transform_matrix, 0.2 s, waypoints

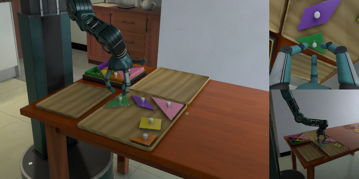R 438 -19 67, -1 1 -100, 25 -97 -1, 41, tips 0 -29 153, 26 15 153, -25 14 153. Base. Camera 1177 -769 530, -61 69 -40, 74 67 4
matrix: 0.968 0.252 -0.006 0.438 0.252 -0.968 0.012 -0.019 -0.003 -0.013 -1.000 0.067; gripper: 0.041; thumb: 0.000 -0.029 0.153; index: 0.026 0.015 0.153; middle: -0.025 0.014 0.153
base: 0.000 0.000 0.000

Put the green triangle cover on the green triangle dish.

matrix: 0.969 0.248 -0.003 0.439 0.248 -0.969 0.006 -0.019 -0.001 -0.006 -1.000 0.062; gripper: 0.042
